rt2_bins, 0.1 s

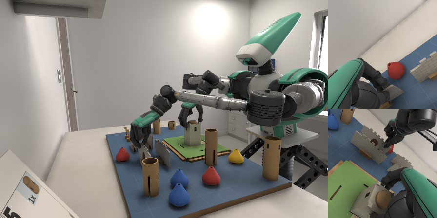R 461 36 126, -1 -2 -100, 99 16 -1, 52, tips 15 13 125, 24 80 125, 7 80 125, -10 43 56, -22 41 51. L 700 112 85, 8 2 -100, -98 -15 -8, 0, tips 15 -37 124, 24 -52 126, 6 -52 125, -10 -42 56, -22 -42 51. Base. Camera 753 832 347, -20 -96 -18, -98 21 -3

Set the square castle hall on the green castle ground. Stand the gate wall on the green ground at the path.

0 128 127 125 128 128 128 158 128 128 128 128 128 128 128 128 128 128 128 128 128 128 128 128 128 128 128 128 128 254 128 128 128 128 128 128 128 128 128 128 128 128 128 128 128 128 128 128
